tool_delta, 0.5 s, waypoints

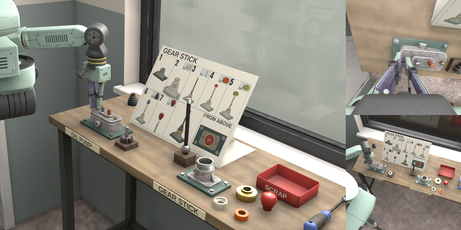R -232 624 1501, 0 100 0, 76 0 -65, 7. Base. Camera 700, 2 40 92, 100 -5 0

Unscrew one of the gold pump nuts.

R501500500500500366493 B500500500
